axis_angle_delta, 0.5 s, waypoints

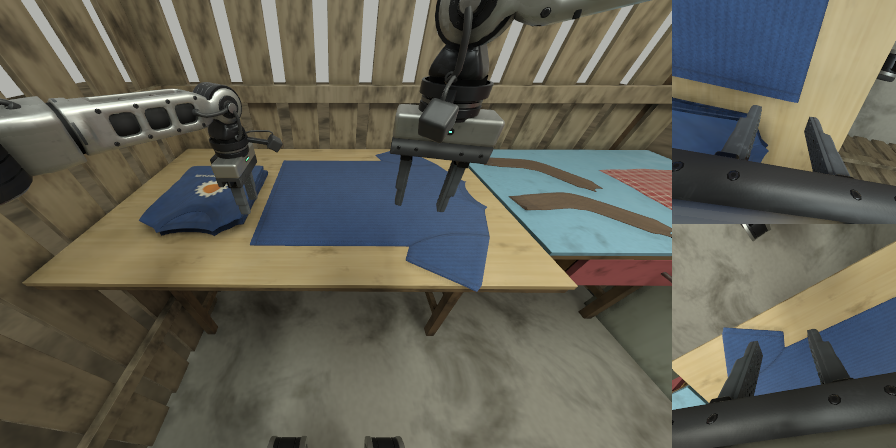R 401 -126 1037, 0 0 -100, 26 96 0, 50. L 556 207 921, 0 0 -100, -100 0 0, 48. Base. Head 0 41. Camera 124 0 1230, 75 0 -66, 0 -100 0

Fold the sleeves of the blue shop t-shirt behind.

right position: 2.0 -7.6 -8.2; rotation: 0.00 0.00 -1.00 34.8
left position: 0.0 0.1 -2.7; rotation: -0.58 0.81 -0.08 0.1
base: 0.0 0.0 0.0
head: 0.1 0.0
